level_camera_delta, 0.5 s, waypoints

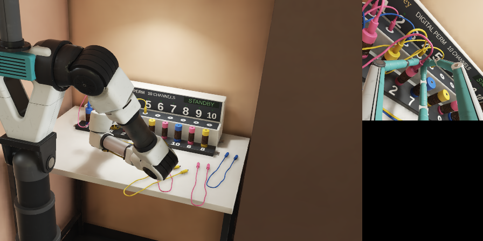R -187 739 1628, 24 26 94, 96 -22 -19, 4, tips 0 -15 195, 4 4 196, -2 4 198. Base. Camera 864, 3 43 90, 100 -8 0

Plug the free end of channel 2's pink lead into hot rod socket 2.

R503500498498500499496t500499499i500500501m499501500 B500500500
